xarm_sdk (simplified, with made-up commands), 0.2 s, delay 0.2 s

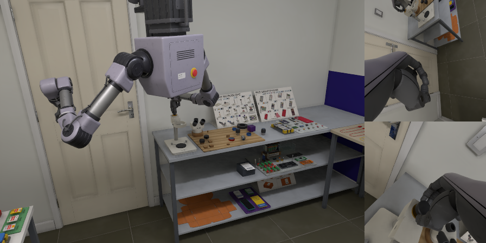R 477 -527 1035, 0 0 -100, 85 -52 0, 29, tips 15 24 124, 22 68 125, 5 68 125, -12 42 56, -28 40 51. L 459 349 1211, 34 25 -90, -10 97 23, 0, tips 15 -40 108, 21 -51 109, 5 -44 68, -12 -41 61, -27 -38 55. Base. Camera -845 940 1639, 61 -72 -33, -77 -63 -5
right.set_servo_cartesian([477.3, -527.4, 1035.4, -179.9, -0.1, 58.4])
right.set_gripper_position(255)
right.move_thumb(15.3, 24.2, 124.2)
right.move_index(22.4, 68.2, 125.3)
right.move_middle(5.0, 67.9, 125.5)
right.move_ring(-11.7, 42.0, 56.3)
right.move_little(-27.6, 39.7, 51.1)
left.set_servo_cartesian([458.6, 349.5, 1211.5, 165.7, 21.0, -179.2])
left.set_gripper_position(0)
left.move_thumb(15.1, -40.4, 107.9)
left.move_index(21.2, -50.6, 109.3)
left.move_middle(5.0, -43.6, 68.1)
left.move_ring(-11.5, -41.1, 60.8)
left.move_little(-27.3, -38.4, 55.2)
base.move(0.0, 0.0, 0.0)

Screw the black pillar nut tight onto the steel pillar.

right.set_servo_cartesian([478.9, -527.8, 1035.3, -180.2, 0.2, 10.8])
right.set_gripper_position(120)
right.move_thumb(17.5, 47.2, 117.1)
right.move_index(21.4, 58.1, 122.2)
right.move_middle(5.0, 54.7, 120.3)
right.move_ring(-11.6, 42.6, 55.6)
right.move_little(-27.5, 40.2, 50.8)
left.set_servo_cartesian([459.1, 350.1, 1211.9, 165.7, 21.0, -179.2])
left.move_thumb(15.9, -41.6, 107.3)
left.move_index(21.1, -49.4, 108.5)
left.move_middle(5.0, -43.5, 68.6)
left.move_ring(-11.4, -41.2, 61.3)
left.move_little(-27.1, -38.5, 55.1)
base.move(0.1, -0.2, 0.0)
